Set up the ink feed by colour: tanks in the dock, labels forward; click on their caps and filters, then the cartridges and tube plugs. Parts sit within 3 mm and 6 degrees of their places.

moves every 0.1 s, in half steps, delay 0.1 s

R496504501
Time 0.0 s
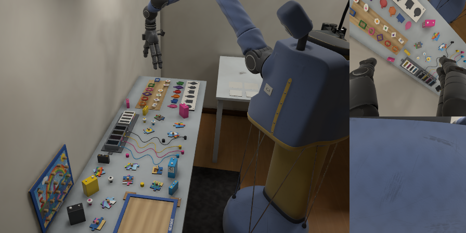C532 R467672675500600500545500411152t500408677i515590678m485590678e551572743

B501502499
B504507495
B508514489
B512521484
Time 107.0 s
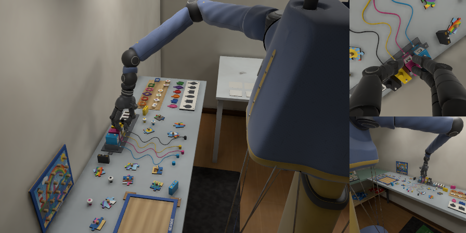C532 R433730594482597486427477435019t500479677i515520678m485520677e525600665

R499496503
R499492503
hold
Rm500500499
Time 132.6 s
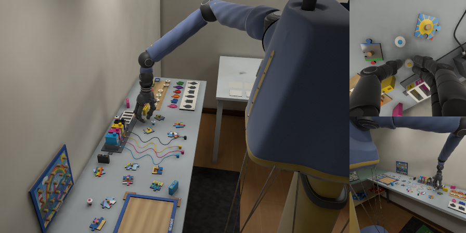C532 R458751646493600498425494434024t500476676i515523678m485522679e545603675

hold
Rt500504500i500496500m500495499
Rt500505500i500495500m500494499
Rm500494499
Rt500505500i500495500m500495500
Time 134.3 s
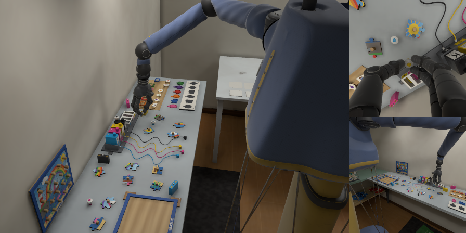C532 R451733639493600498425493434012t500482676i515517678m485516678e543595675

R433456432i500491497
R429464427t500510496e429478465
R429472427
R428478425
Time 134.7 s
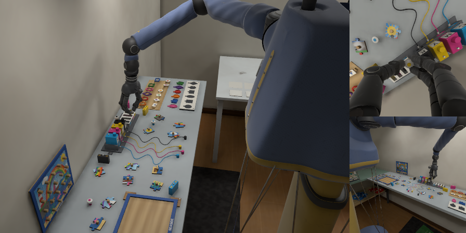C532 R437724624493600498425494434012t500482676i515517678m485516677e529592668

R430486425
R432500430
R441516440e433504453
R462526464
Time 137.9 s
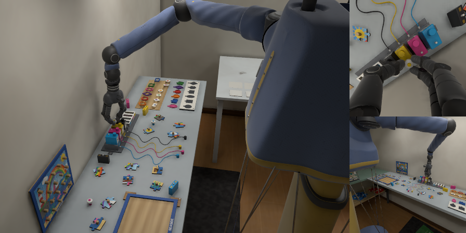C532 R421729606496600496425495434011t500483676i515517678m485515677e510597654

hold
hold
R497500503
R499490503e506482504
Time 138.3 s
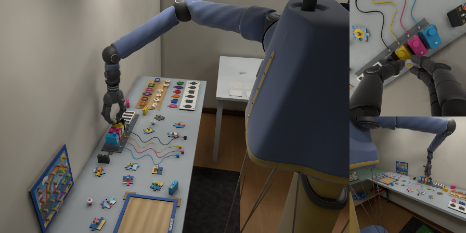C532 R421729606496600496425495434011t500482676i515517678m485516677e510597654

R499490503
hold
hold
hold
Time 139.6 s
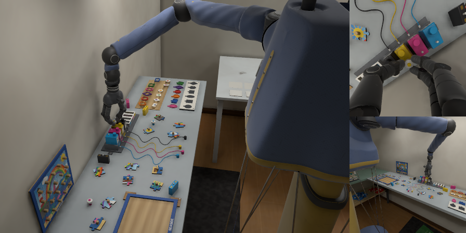C532 R421731606496600496425495434012t500482676i515517678m485516677e509598654

Rt500507497i500493497m500495498
Rt500502499i500498499m500498499
Rt500499500i500501500m500501500
Rt500498500i500502500m500502500
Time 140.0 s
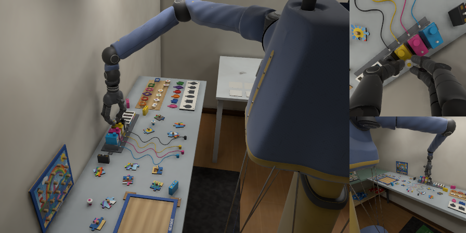C532 R421731606496600496425495434014t500481676i515518678m485517677e509598654

Rt500497500i500503500m500503500
Rt500497500i500503500m500503500
Ri500503500m500503500
hold
R499502503t500499500m500502500
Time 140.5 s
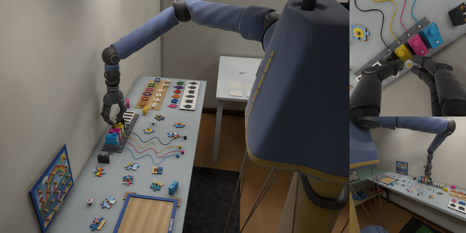C532 R421731606496600496425495434020t500478676i515521678m485520677e509598654

R499494503
R499484503501500502500t500499500
R503480503497500505500m500501500
R512484504492500509500m500501501
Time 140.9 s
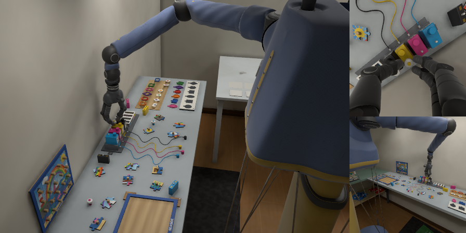C532 R421728606495600497425494434022t500477676i515522678m485521677e511596656

R525494506487500513500t500499501
R534502507486500513500
R527510506489500510500e555500536
R511512502e527498518
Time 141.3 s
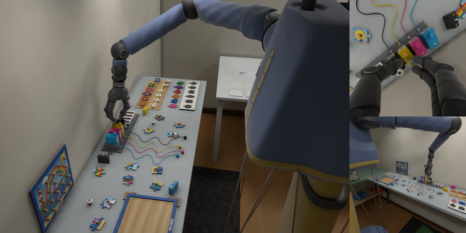C532 R427726607487599489426483435024t500476677i515522678m485522678e524597664

R501516502e508500506
R501522502
R501518504500500500500
R504524505
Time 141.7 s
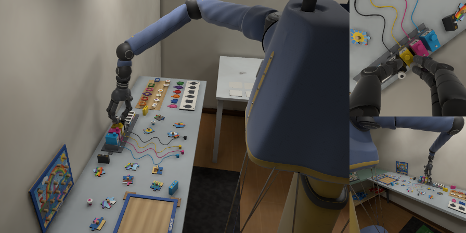C532 R427727607485598488426481435024t500476677i515522678m485522678e524597665

R506528506m500501501
R506532504
R506536504
R506540504m500499502
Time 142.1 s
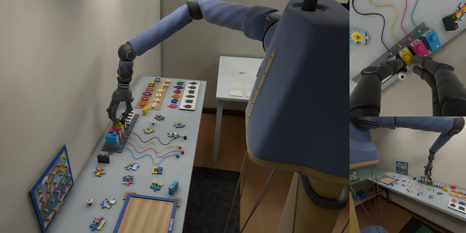C532 R428728607483598487427479435025t500476677i515522678m485524676e526598666

Rm500499503
R508536506m500499504
R504522505m500499505
R501508504m500498505
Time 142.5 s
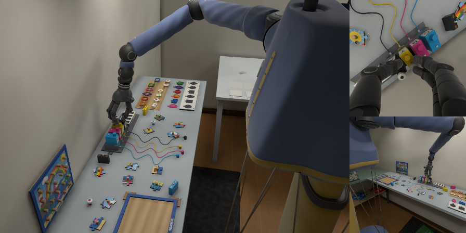C532 R428729607481597487427478435025t500476677i515522678m485524676e527599666

R499498503
R498492501m500498503
R496494501
Rm500499499
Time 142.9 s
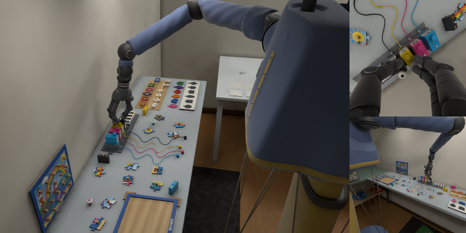C532 R427727607484598488427480435024t500476677i515522678m485522681e526598666

Rm500500498
Rm500501498
R498502501
R497492492m500501499
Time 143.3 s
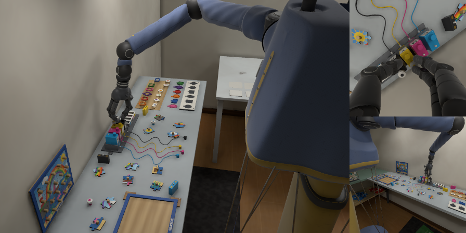C532 R427726607485598488426481435024t500476677i515522678m485522679e525597665

R495482479e492482496
R492486446e476484485
R489498411e454496469
R487510393503500497500e436508454
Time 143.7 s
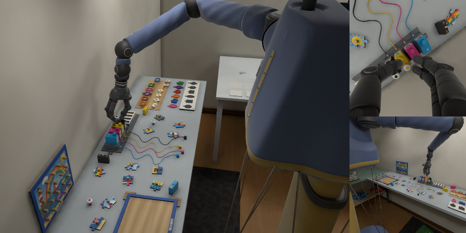C532 R426723596485598488426481435024t500476677i515522678m485522678e520596662

R484514389e429508446
R485516387501500497500e427508440
R485518389501500497500e428512436
R487518388503500497500e428514431
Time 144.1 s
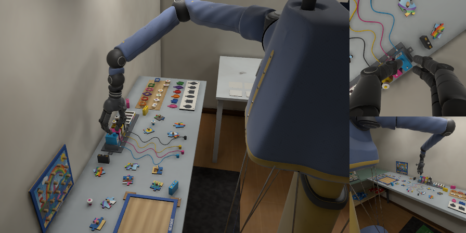C532 R423725572487599490426484435024t500476677i515522678m485522678e505598650

R485518389e426512424
R485518389504500499500e426512418
R485518389503500497500e429514414
R485518389503500497500e431514409
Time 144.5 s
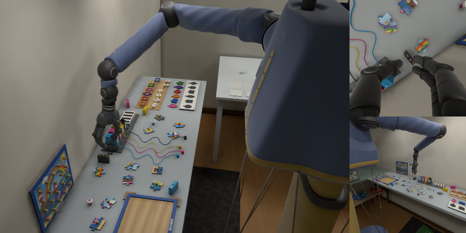C532 R421729548489599493426487434024t500476677i515522678m485522678e490601633

R485518389503500497500e434514404
R485516389e436514399
R485516387504498499500e442516399
R487516388504500499500e444516392
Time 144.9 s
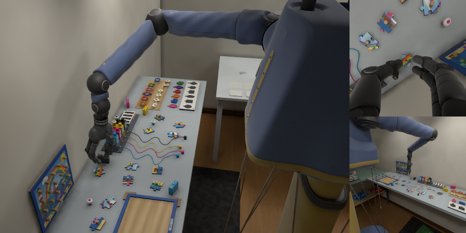C532 R418732524491600495426491434024t500476677i515522678m485522678e477605613

R487518388503500497500e450518390
R485522389e456520388
R486526391502500499500e458518381
R486536397502500499500
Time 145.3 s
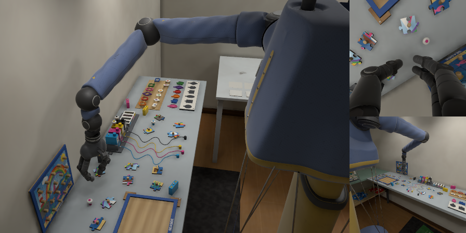C532 R415736500493600498425493434024t500476677i515522678m485522678e468609591

R488546409502500499500
R492546439
R496540470500500500500
R498526494
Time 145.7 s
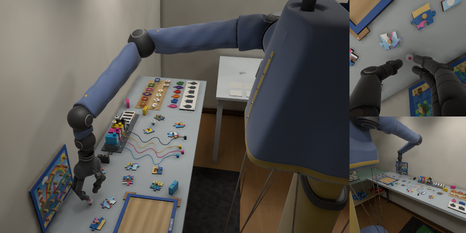C532 R414744486494600499425495434024t500476677i515522678m485522678e465616576

hold
hold
hold
R496510501
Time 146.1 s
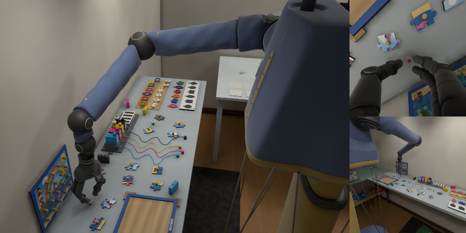C532 R414745486494600499425495434024t500476677i515522678m485522678e465617575

R496518501
R499526503
R499528503
R499526503e499506484
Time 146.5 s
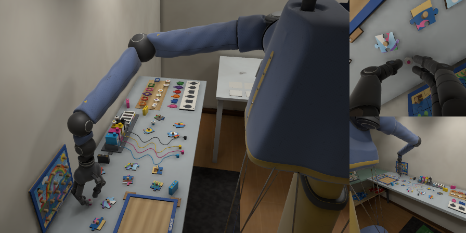C532 R414749485494600499425495434024t500476677i515522678m485522678e465619575

R499518503
hold
hold
hold
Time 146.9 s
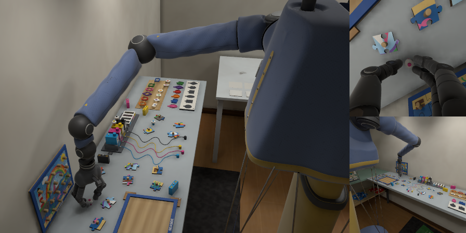C532 R414751486494600499425495434024t500476677i515522678m485522678e465620574

hold
R498504501t500505499i500497500m500496500
Rt500506499i500496500m500495500
Rt500506500m500495500
Rt500504500i500496500m500495500
Rt500499500i500496500m500498500
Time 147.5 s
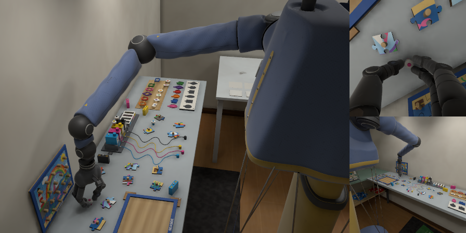C532 R414752485494600499425495434016t500481676i515519678m485519678e465620574

Rt500501499i500499500
Rt500506498i500498499m500496498
Rt500511496i500496498m500493497
R499502503i500495498m500494498
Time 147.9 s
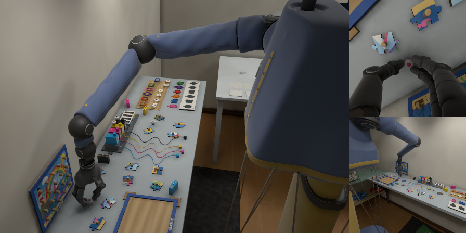C532 R414751485494600499425495434014t500482676i515518678m485517678e465620574

R499490504t500508497m500494498
R499478511i500494498
R500466536m500493498
R502464567t500508497
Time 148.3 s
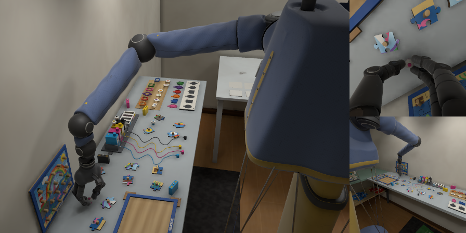C532 R414748487494600499425495434012t500483676i515518678m485517678e465617577

R502466594t500509497m500492497e512462574
R504470606i500493498
R506474612t500510497
R508476611i500493497
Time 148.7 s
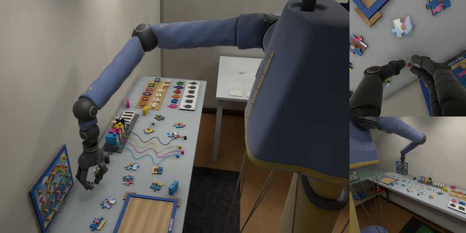C532 R415740506494600499425494434012t500483676i515517678m485517678e470610597

R509476609t500511496i500492497m500491497e533468584
R511476608e533466578
R512474610e537466578
R513476612e542470579
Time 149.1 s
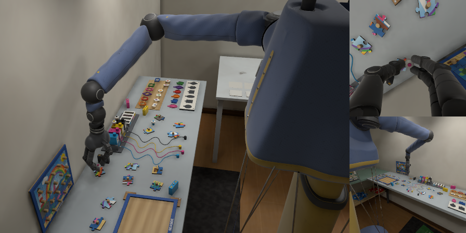C532 R417735526493600498425494434011t500483676i515517677m485517678e476606611

R512476610e545470578
R512476610e545472571
R508474609e546470567
R508476609e550470567
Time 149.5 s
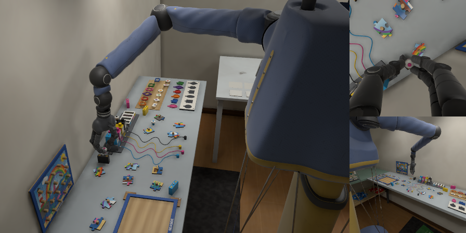C532 R420728552493600498425494434011t500483676i515517677m485517678e489599632

R506476610e551472563
R500476612e549474557
R494476612e544470548
R491484609e539478542
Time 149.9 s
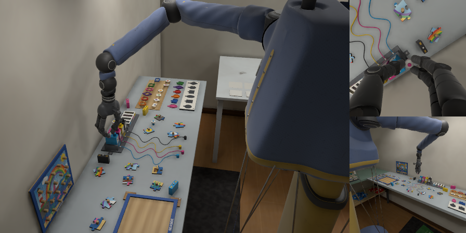C532 R421723575493600498425494434011t500483676i515517677m485517678e500594645

R485498598e534484533
R488524582
R490534552
R495532523
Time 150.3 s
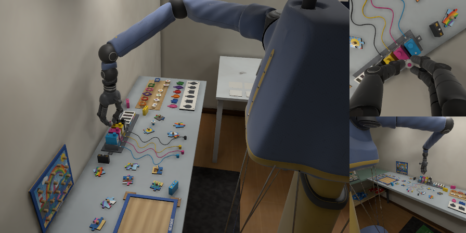C532 R419723594494600498425494434011t500483676i515517677m485517678e505594650

R497520505
hold
R498504501
hold
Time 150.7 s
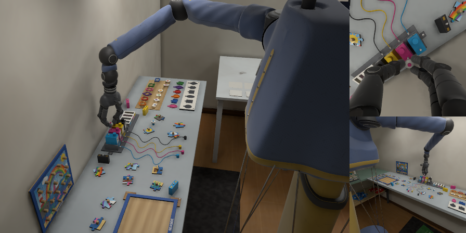C532 R419726595494600499425494434011t500483676i515517677m485517678e505595650

hold
hold
R499510503497500499500
R501514502495500497500
R501520502497500497500
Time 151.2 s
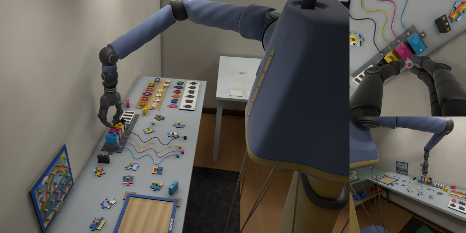C532 R419727595494600498425494434011t500483676i515517677m485517678e505596650

R499522503
R497520503
R497516503
hold
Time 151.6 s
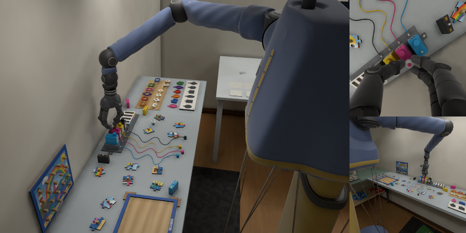C532 R419730595495600497425494434011t500483676i515517677m485517678e505598650

hold
Rt500508497i500495498m500493498
Rt500503499i500498499m500498499
Rt500499500i500501500m500501500
Rt500498500i500502500m500502500
Rt500497500i500503500m500503500
Rt500496500i500504500m500504500
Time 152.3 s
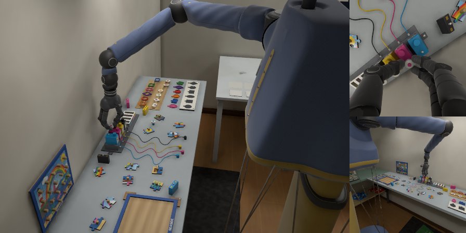C532 R419731595495600497425494434015t500481677i515519678m485519678e505598650

Ri500504500m500504500
Rt500497500i500502500m500502500
R499502503t500498500
R499492503
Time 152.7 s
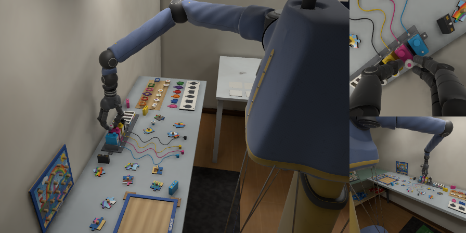C532 R419731595495600497425494434023t500477677i515523678m485522678e505598650

R499482503498500501500
R503480503495500504500
R510486505492500507500
R523494507489500512500
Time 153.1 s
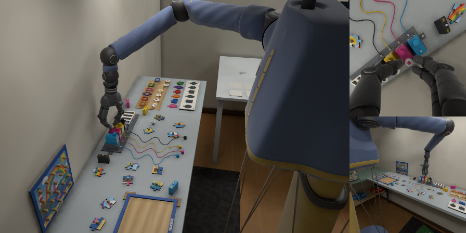C532 R420726595492600494425490434024t500476677i515523678m485522678e509596654

R532502506487500513500e564498550
R527508506491500510500
R512512504494500506500
R503516503
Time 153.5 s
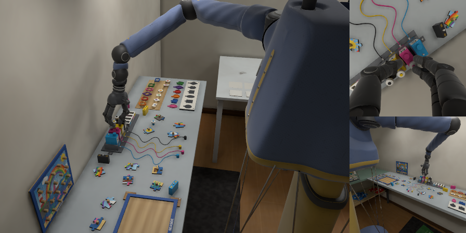C532 R425727596485598488427481435024t500476677i515523678m485522678e518597661

R501518502
R501518502
R503522503
R506526504m500501501
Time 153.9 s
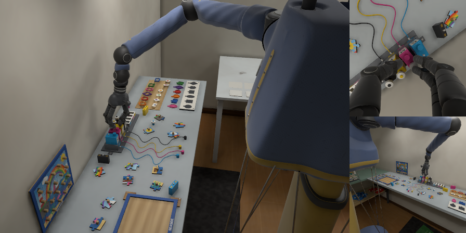C532 R425728595484598487427479435023t500476677i515523678m485522677e519598661

R506532506
R506536506
R506538506m500500503
R506538506
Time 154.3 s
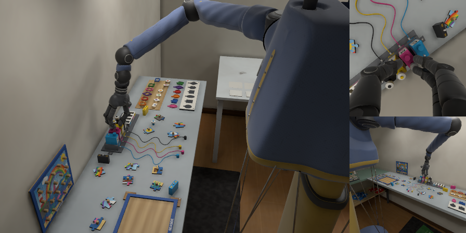C532 R426729595482597487427478435024t500476677i515523678m485524675e520599662

R506534504m500500505
R504522505
R501508504m500499505
R499498503
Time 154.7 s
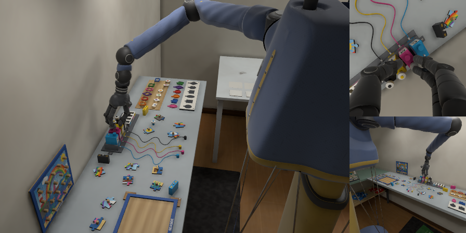C532 R426728596482597487427478435024t500476677i515523678m485524678e521599662

R496492501m500499503
R496494501
R498496501m500500499
Rm500500498e495488497
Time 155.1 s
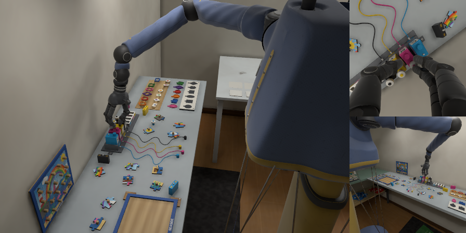C532 R425726596484598487427480435024t500476677i515523678m485523681e520598662

Rm500500497
hold
R499502503
R502494506
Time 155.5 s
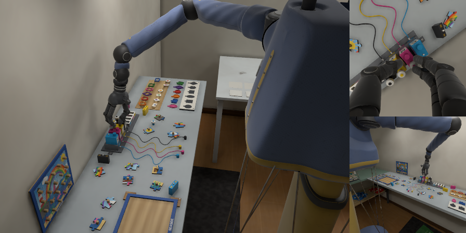C532 R426726596485598488427480435024t500476677i515523678m485522678e519597662

R510486516
R532492538501500497500
R553504558
R568516570503500497500e564490539
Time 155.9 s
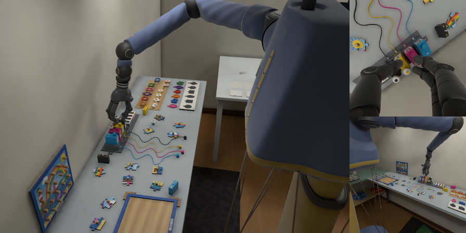C532 R432724602485598488426481435024t500476677i515523678m485523678e527596666

R574522574505500496500
R571526573506500494500
R569528574506500494500
R569530572506500494500e560498528
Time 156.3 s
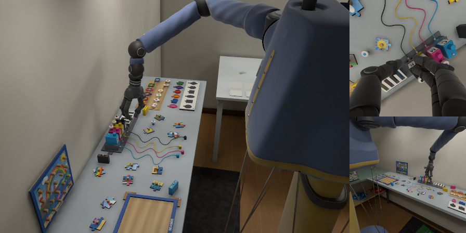C532 R448728617488599492426486434024t500476677i515523678m485523678e540596673

R571532571506500494500e562496527
R569534572504500494500e561496526
R569538572504500494500
R560546566505500496500
